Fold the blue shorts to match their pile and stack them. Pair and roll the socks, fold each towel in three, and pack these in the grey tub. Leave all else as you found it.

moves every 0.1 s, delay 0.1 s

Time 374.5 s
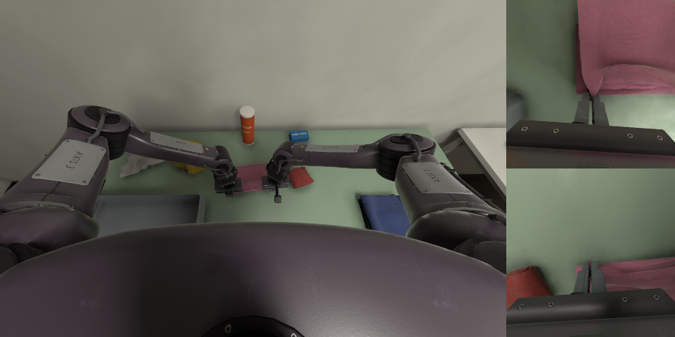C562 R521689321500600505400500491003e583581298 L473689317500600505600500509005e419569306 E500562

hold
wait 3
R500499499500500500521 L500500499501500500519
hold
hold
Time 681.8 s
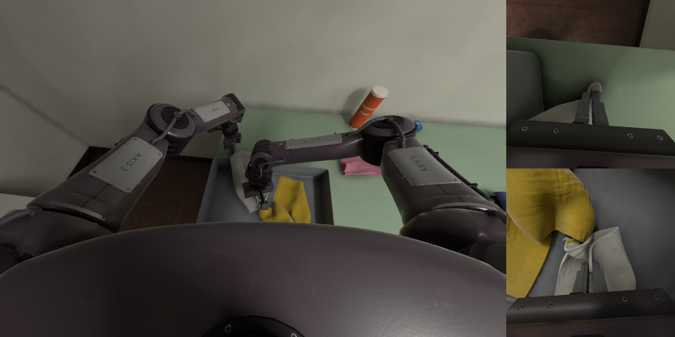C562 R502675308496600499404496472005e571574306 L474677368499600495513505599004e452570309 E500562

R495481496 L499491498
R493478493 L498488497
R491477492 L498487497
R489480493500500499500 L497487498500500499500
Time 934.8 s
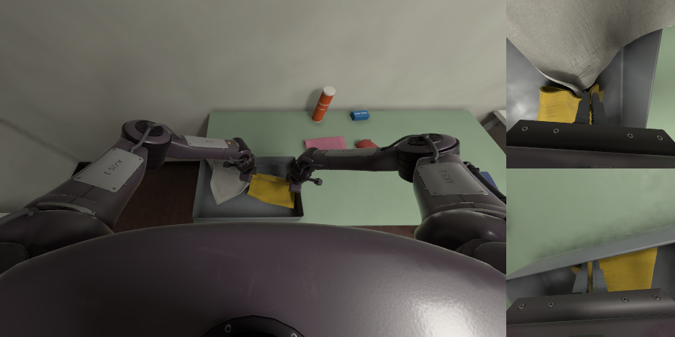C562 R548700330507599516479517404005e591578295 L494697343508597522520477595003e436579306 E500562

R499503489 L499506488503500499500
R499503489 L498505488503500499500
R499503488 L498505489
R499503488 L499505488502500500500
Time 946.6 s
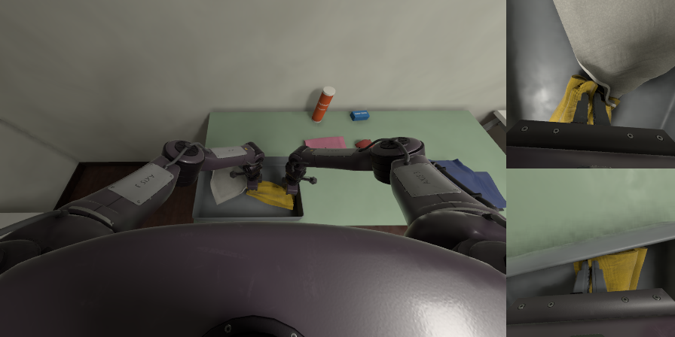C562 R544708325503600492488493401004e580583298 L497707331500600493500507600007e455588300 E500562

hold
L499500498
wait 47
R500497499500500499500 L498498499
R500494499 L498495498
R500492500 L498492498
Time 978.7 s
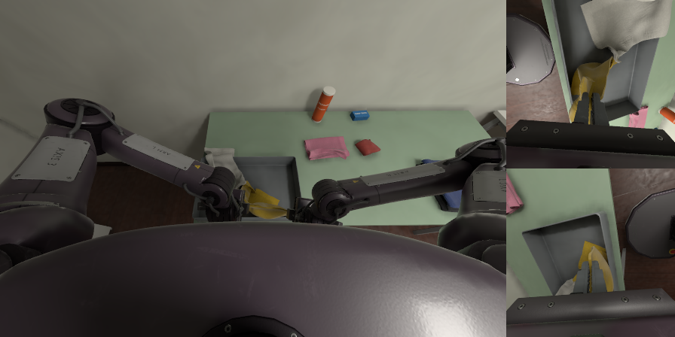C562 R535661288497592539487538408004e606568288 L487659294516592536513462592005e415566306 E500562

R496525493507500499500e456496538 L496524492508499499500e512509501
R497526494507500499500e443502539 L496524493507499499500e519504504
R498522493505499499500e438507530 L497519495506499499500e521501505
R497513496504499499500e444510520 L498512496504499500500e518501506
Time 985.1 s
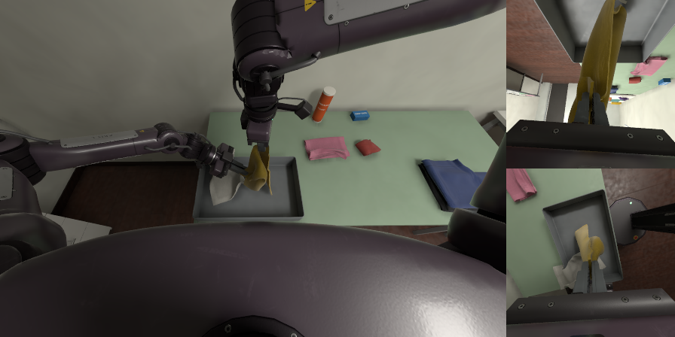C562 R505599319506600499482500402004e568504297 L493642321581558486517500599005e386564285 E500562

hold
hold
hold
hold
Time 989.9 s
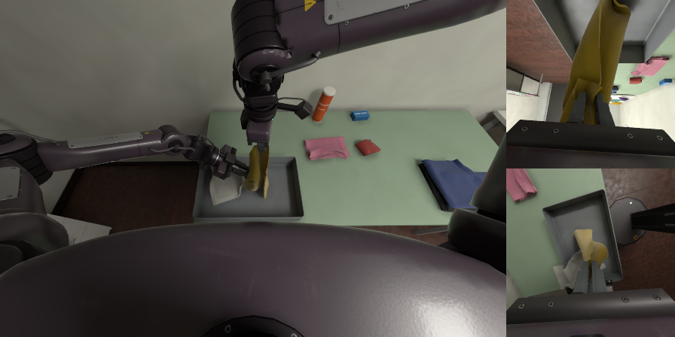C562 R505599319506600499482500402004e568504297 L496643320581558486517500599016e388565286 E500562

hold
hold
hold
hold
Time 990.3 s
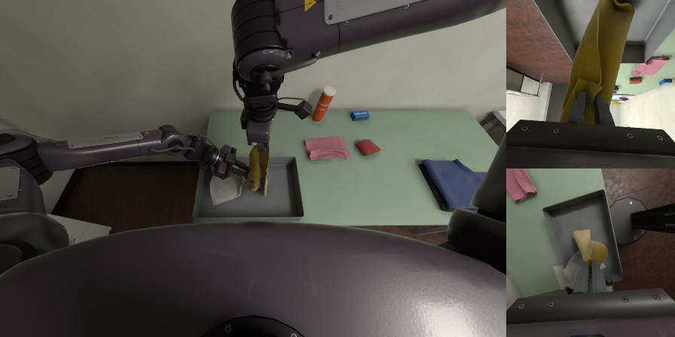C562 R505599319506600499482500402004e568504297 L496643320581558486517500599016e388565286 E500562

hold
hold
hold
hold
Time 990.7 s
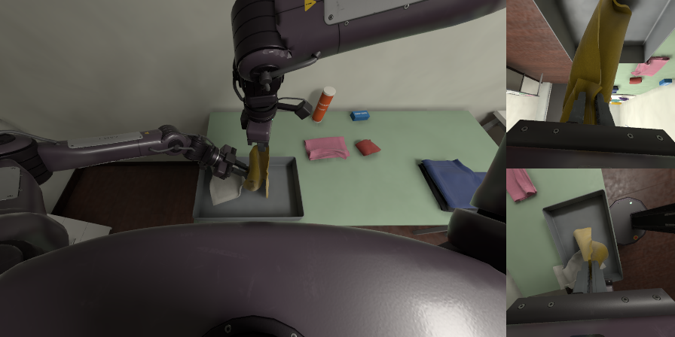C562 R505599319506600499482500402004e568504297 L496643320581558486517500599016e388565286 E500562

hold
hold
hold
hold
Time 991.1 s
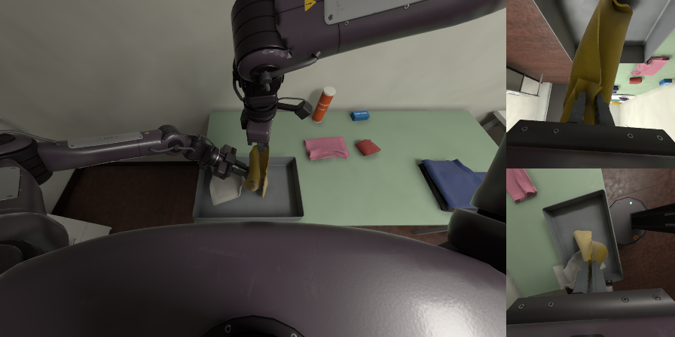C562 R505599319506600499482500402004e568504297 L496643320581558486517500599016e388565286 E500562

hold
hold
hold
hold
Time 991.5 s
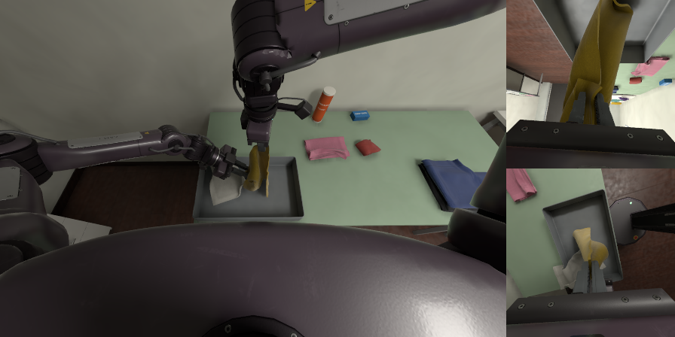C562 R505599319506600499482500402004e568504297 L496643320581558486517500599016e388565286 E500562

L501500499500500500492
L501500499500500500492
L501499499500500500492
L501499499500500500494
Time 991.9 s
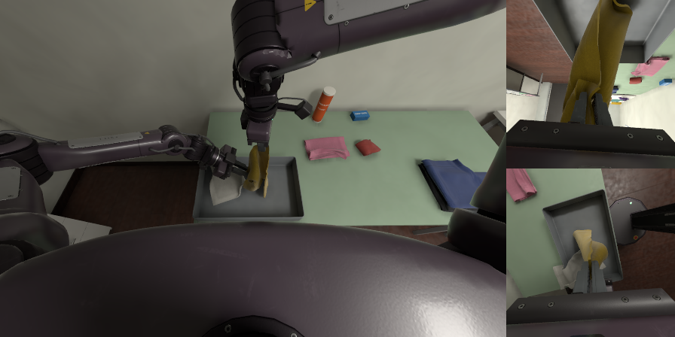C562 R505599319506600499482500402004e568504297 L496643321581557486517500599007e388565286 E500562

hold
hold
hold
hold
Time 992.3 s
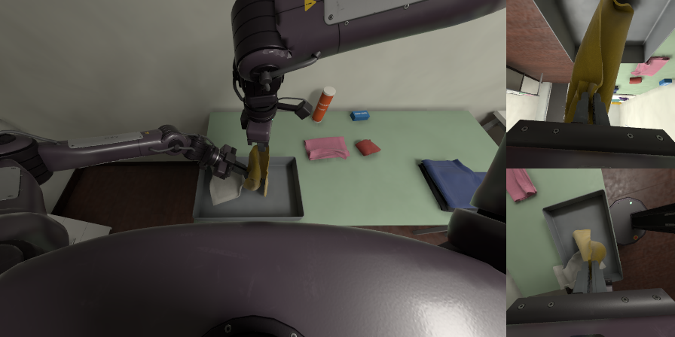C562 R505599319506600499482500402004e568504297 L496643321581557486517500599006e388565287 E500562

hold
hold
hold
L501499498500500500490
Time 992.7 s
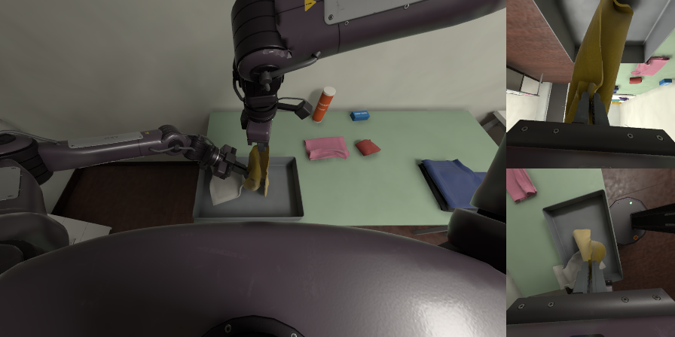C562 R505599319506600499482500402004e568504297 L496643321581557486517500599006e388565287 E500562

hold
L501500499
hold
hold
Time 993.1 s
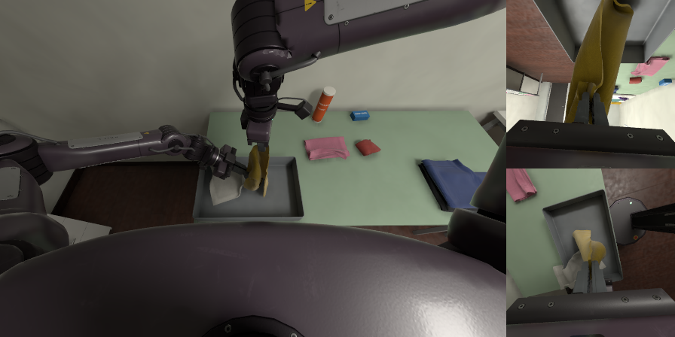C562 R505599319506600499482500402004e568504298 L496643321581557486517500599005e388566286 E500562

hold
hold
hold
hold
hold
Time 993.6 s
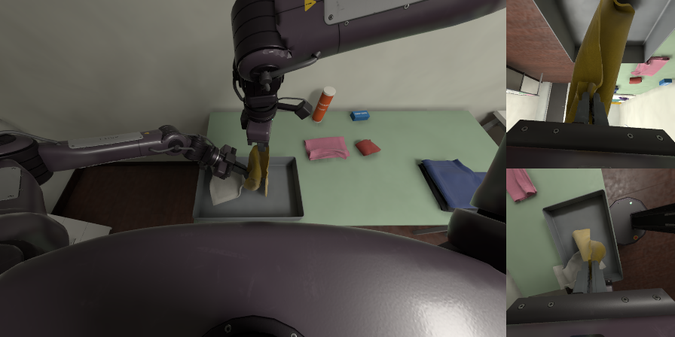C562 R505599319506600499482500402004e568504297 L496643321581557486517500599005e388566286 E500562

hold
hold
hold
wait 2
R506500499 L500496499501500502500
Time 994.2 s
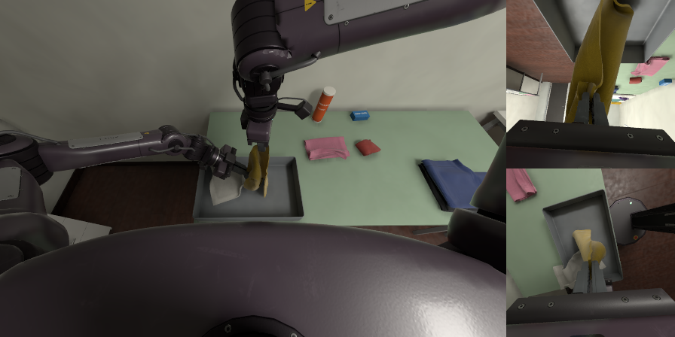C562 R505599319506600499482500402004e568504297 L496643321581557486517500599005e388566286 E500562

R512501498500500501500 L499493499501500505500
R519503498500500502500 L499490500501501507500
R523505498501500503500 L499489501501501509500
R523506498501500503500 L500488501502500510500
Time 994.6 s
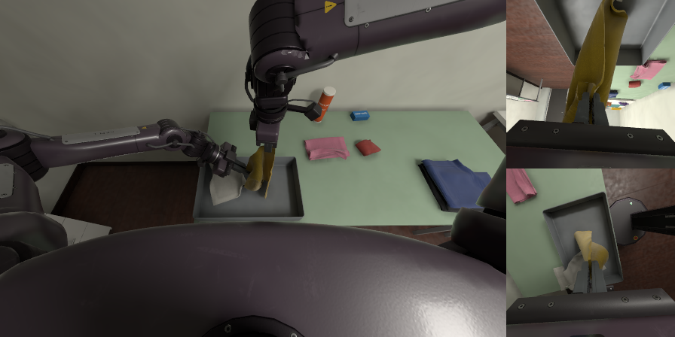C562 R512600319504600500482500402004e577506296 L495640321575565487518500598005e388562288 E500562

R522506498500500503500 L499489501502500510500
R521507498500500503500 L498489500502501510500
R520508498501500503500e521505492 L498489500501501510500
R519509497 L499490500501500510500
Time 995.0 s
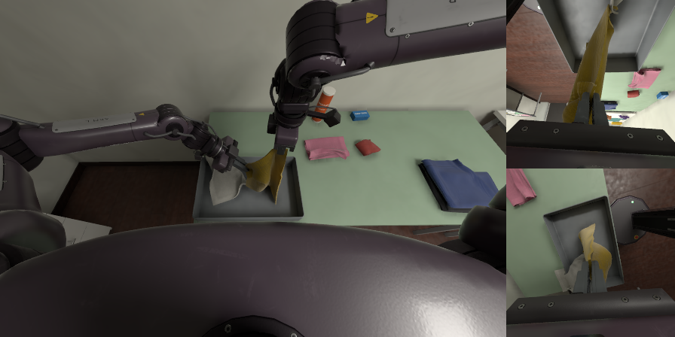C562 R520604318499600500482500402004e587508293 L493635322564576488518500598005e389557291 E500562

R519509497500500502500 L500491500502500510500
R517509497500500503500 L500491500502500510500
R517510498501500503500 L501491500502500510500
R517512498501500503500 L501492501502500510500
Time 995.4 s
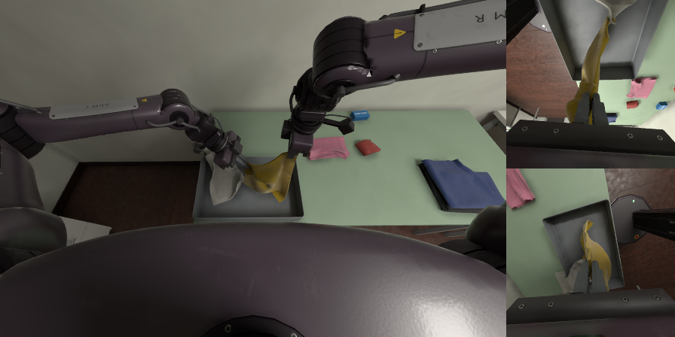C562 R528608318495600501482500402004e596512289 L493631322552585491518500598005e393552295 E500562

R516514497501500503500 L500492500502500511500e517484514
R515515497501500503500 L500492500502500511500
R515515497500500503500 L500493500502500511500
R514516497500500503500 L500493500502500511500
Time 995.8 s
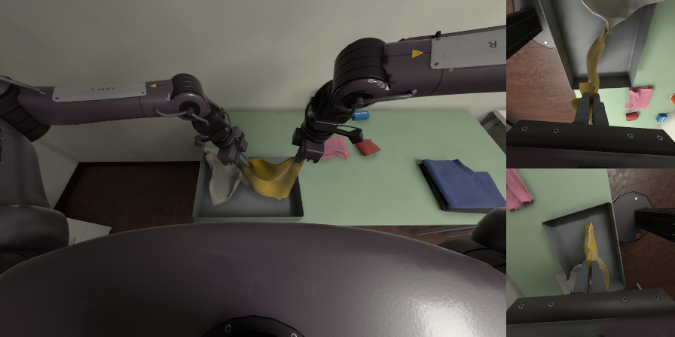C562 R535615317491600501482500402004e604518286 L493628323537593494518499598005e400545301 E500562

R512516497501500503500 L500494500502500511500
R509514497501500503500e513516495 L500495499501500509500
R506509498e510515497 L500496499501500506500
R503504498 L499498499
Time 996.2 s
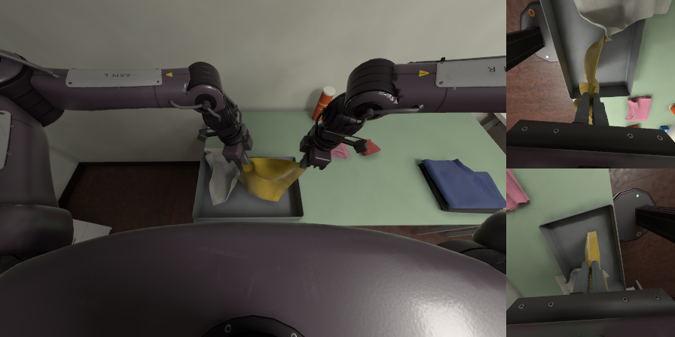C562 R539621317486599502482500402004e609524283 L493626324525597496518500598005e407541305 E500562

L498500499500500501500
hold
hold
hold
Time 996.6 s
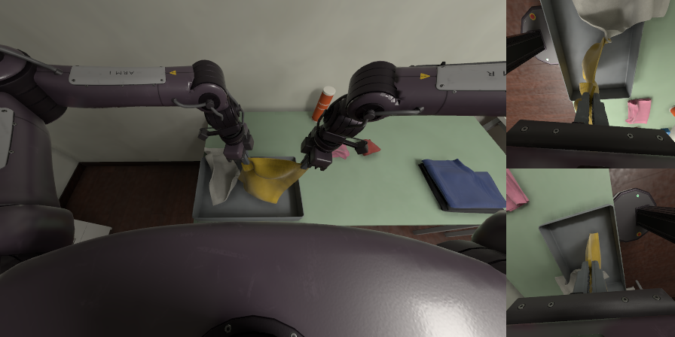C562 R539621316487599502482500402004e610525282 L493626324524597496517500598005e408541305 E500562

hold
hold
hold
hold
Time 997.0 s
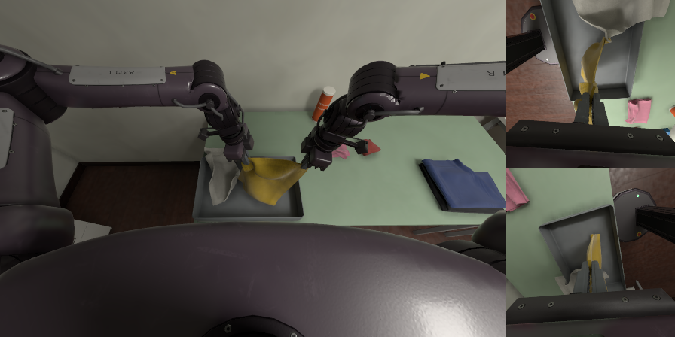C562 R539621316487599502482500402004e609525283 L493626324524597496517500598005e408541305 E500562

hold
hold
hold
hold
R495494499500500499500 L499501498500501497500
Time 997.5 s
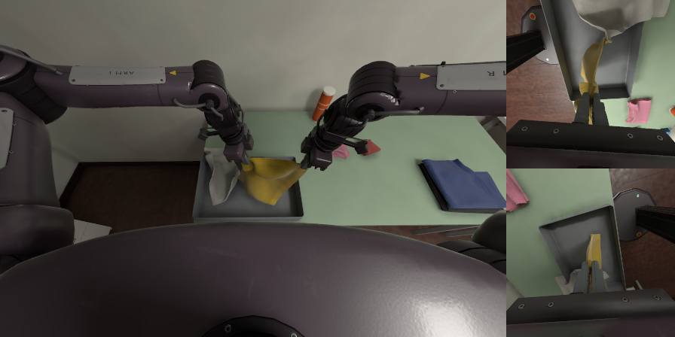C562 R539621316487599502482500402004e610525283 L493626324524597496517500598005e408541305 E500562

R491488500500500498500 L499504498499501493500
R485482501500500497500 L498508497498500489500
R480478501499500496500 L497510497497500486500
R479478501499500496500 L497510497497500485500
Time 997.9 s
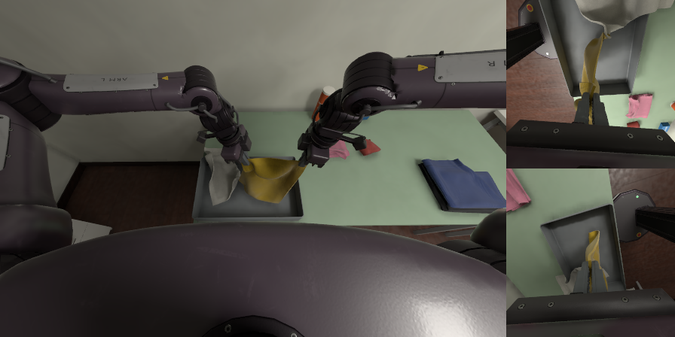C562 R535616317490599502482500402004e603520287 L493629323535593494518500598005e399547300 E500562

R479479501500500496500 L498509497497500485500
R479481500500500496500 L500509496498500486500
R479483500499500496500 L501508497498500486500
R478485500499500497500e471486511 L501508497497500485500
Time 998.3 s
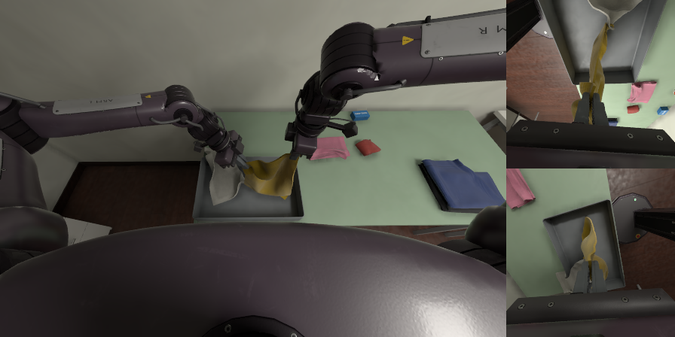C562 R526607318496600501482500402004e593514292 L493633322555583490518500598005e392554293 E500562

R477486500499500497500 L500508497497500485500
R476486500499500496500 L500508497498500485500
R474487500500500496500e466485507 L501507497498500485500e494512490
R474489499500500497500e463482503 L501506497497500485500
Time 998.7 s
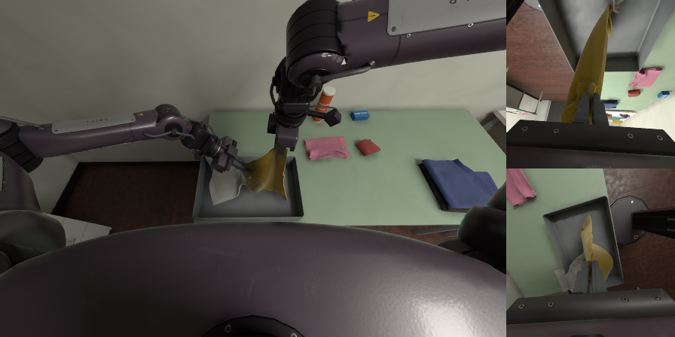C562 R515601319502600500482500402004e579507296 L493637322572568487518500598005e387560287 E500562

R475490499499500497500e465486503 L501506497497500485500
R480493500 L502505498498500488500
R487495500500500499500 L502503499499500492500
R495498499 L503500499500500496500
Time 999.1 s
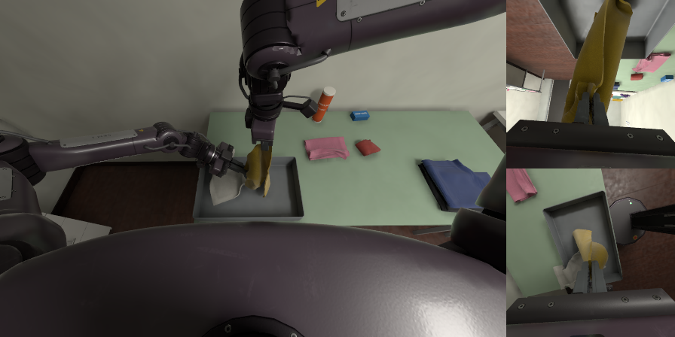C562 R506598319506600499482500402004e569503297 L494640321584552484518500598005e387565285 E500562

hold
L502499498
hold
hold
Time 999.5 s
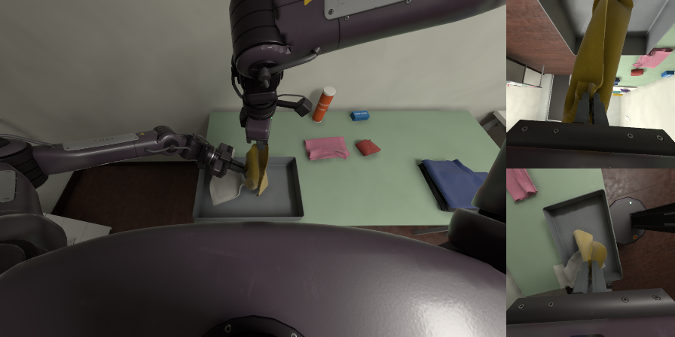C562 R504597319506600499482500402004e568503297 L494640321585550484518500598005e386566284 E500562

hold
L500499499500500500525
L501499499
hold
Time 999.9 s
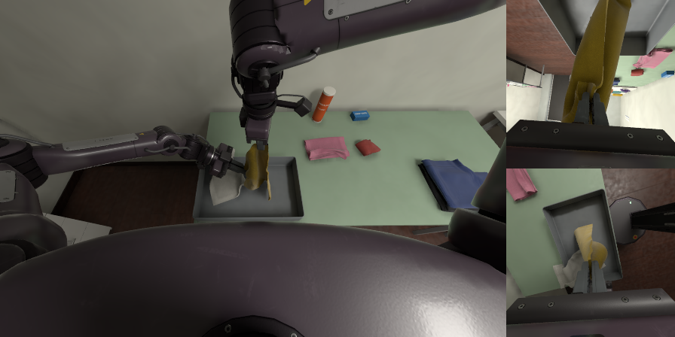C562 R504597319506600499482500402004e568503297 L494640321585550484518500598005e386566284 E500562

hold
hold
hold
hold
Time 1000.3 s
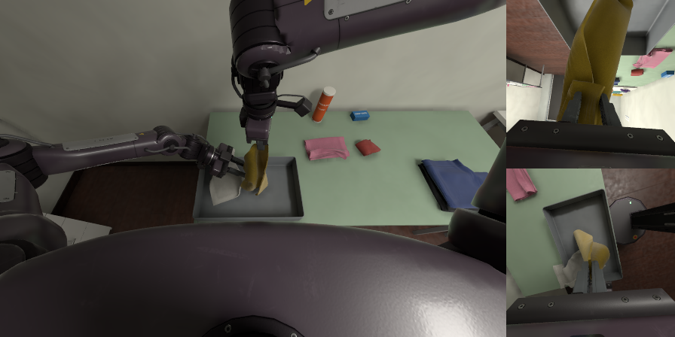C562 R504597319506600499482500402004e568503297 L494640321585550484518500598030e386566284 E500562

hold
hold
hold
hold
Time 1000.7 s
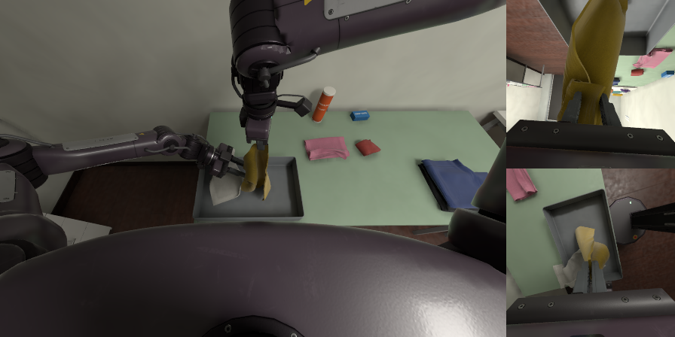C562 R504597319506600499482500402004e568503297 L494640321585550484518500598030e386566284 E500562

hold
hold
hold
hold
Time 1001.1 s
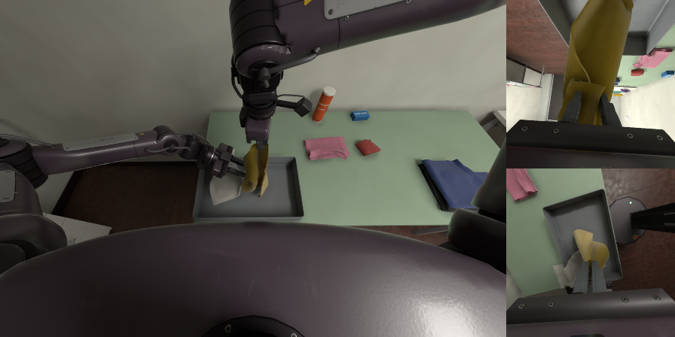C562 R504597319506600499482500402004e568503297 L494640321585550484518500598030e386566284 E500562

hold
hold
hold
hold
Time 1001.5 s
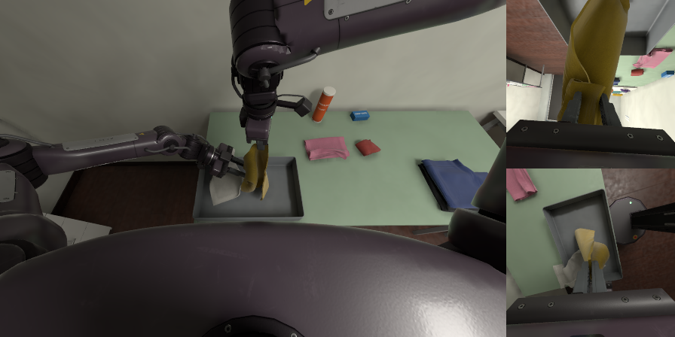C562 R504597319506600499482500402004e568503297 L494640321585550484518500598030e386566284 E500562

hold
hold
hold
hold
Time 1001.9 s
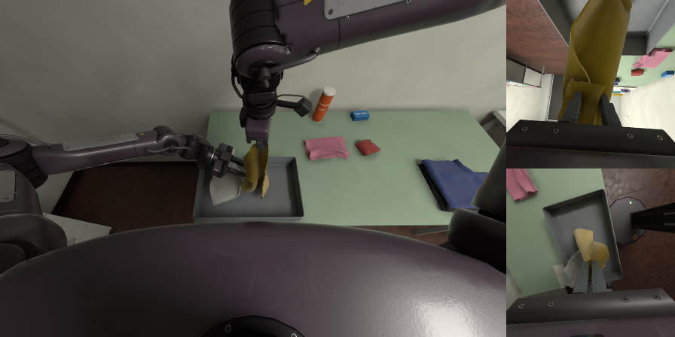C562 R504597319506600499482500402004e568503297 L494640321585550484518500598030e386566284 E500562

hold
hold
hold
hold
